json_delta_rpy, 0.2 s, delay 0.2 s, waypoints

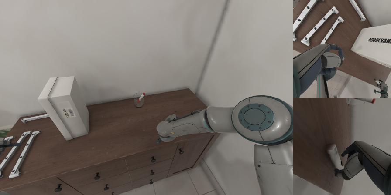R 599 -76 37, 31 -64 -70, 90 44 0, 28, tips 15 15 122, 15 80 123, 7 36 87, -9 32 78, -18 32 71. L 246 622 176, 44 -86 -24, -27 -38 88, 0, tips 33 -78 94, 29 -110 116, 5 -28 74, -8 -26 69, -19 -29 64. Camera 134 17 625, 76 16 -63, 21 -98 0

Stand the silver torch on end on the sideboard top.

{"right": {"position": {"x": 0.8, "y": -3.9, "z": -16.0}, "rotation": {"roll": 0.1, "pitch": 0.0, "yaw": -0.4}, "grip": 0.32, "thumb": {"thumb_x": -0.1, "thumb_y": -0.5, "thumb_z": -0.1}, "index": {"index_x": -0.2, "index_y": 0.9, "index_z": 0.4}, "middle": {"middle_x": -0.2, "middle_y": 0.4, "middle_z": 0.9}, "ring": {"ring_x": -0.1, "ring_y": -0.3, "ring_z": -0.7}, "little": {"little_x": 0.5, "little_y": 0.4, "little_z": 0.5}}, "left": {"position": {"x": -0.2, "y": -0.2, "z": -0.8}, "rotation": {"roll": -0.1, "pitch": 0.0, "yaw": -0.9}, "thumb": {"thumb_x": -0.7, "thumb_y": -0.8, "thumb_z": 0.5}, "index": {"index_x": 0.1, "index_y": -0.2, "index_z": -0.1}, "middle": {"middle_x": 0.0, "middle_y": 0.0, "middle_z": -0.1}, "ring": {"ring_x": -0.2, "ring_y": 0.0, "ring_z": 0.0}, "little": {"little_x": 1.0, "little_y": 0.0, "little_z": 0.4}}}
